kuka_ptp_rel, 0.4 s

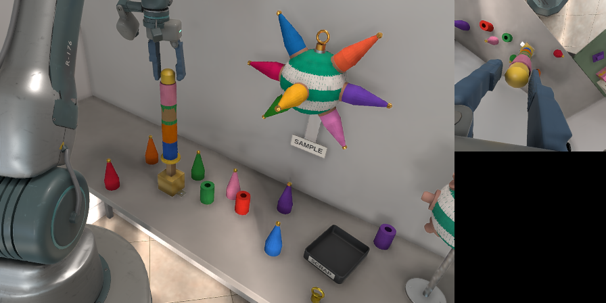R joints -26 29 87 0 63 1, 563 259 412, 1 0 -100, -43 90 -1, 50. Torso joints 312. Base. Camera -108 -385 799, 70 43 -57, 56 -83 7

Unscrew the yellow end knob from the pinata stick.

PTP_REL {A1 0.94, A2 2.20, A3 -3.78, A4 0.08, A5 1.54, A6 48.05}
